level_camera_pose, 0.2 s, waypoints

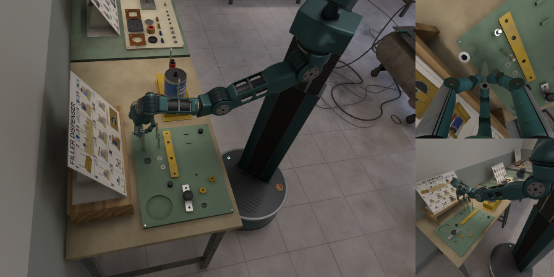R -140 1060 801, 0 100 0, 65 0 -76, 11, tips 0 -13 151, 12 7 151, -13 7 151. Base. Camera 1974, 11 80 59, 99 -13 0
R465765450500600500565500424011t500500500i500500500m500500500 B500500500

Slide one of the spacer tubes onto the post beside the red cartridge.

R470747455500600500565500424013t500521487i473484480m528483479
